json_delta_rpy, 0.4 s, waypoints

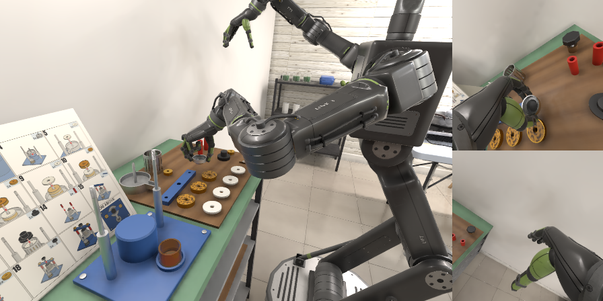R 547 -221 415, 0 0 -100, 100 0 0, 96, tips 15 -12 123, 21 106 124, 4 106 125, -13 107 122, -28 104 102. L 528 175 66, 0 -1 -100, -98 -20 0, 41, tips 15 -17 124, 24 -74 126, 6 -73 125, -10 -42 56, -22 -41 52. Base. Camera 193 816 416, 32 -85 -41, -93 -37 4

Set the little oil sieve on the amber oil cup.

{"right": {"position": {"x": 0.3, "y": 0.1, "z": -0.2}, "rotation": {"roll": -0.1, "pitch": 0.0, "yaw": 0.0}}, "left": {"position": {"x": -54.2, "y": 84.5, "z": 7.4}, "rotation": {"roll": -0.1, "pitch": 0.2, "yaw": 13.0}, "grip": 0.27, "thumb": {"thumb_x": 0.8, "thumb_y": -14.4, "thumb_z": -1.9}, "index": {"index_x": -0.7, "index_y": 7.8, "index_z": -1.2}, "middle": {"middle_x": -0.1, "middle_y": 7.7, "middle_z": -2.1}, "ring": {"ring_x": -0.5, "ring_y": 0.3, "ring_z": 0.0}, "little": {"little_x": 0.9, "little_y": 0.7, "little_z": 0.6}}}
